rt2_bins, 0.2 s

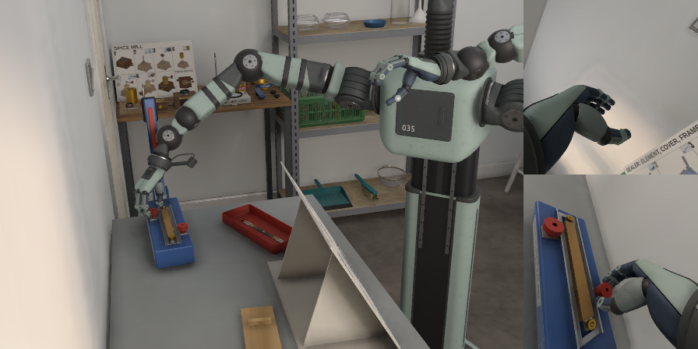R 511 -601 81, 0 0 -100, 99 -12 0, 24, tips 13 21 104, 20 57 105, 6 57 105, -8 33 55. L 434 2 452, 59 -50 -64, -49 41 -77, 49, tips 12 -8 104, 17 -70 105, 4 -70 105, -11 -71 102. Base. Camera 1567 433 755, -78 -50 -37, -53 85 -4

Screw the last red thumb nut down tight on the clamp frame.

0 128 128 128 128 128 113 234 128 130 128 128 126 128 128 127 128 128 128 128 128 128 128 128 128 128 99 128 128 128 128 128 128 128 128 128 128 128 128 128 128 128
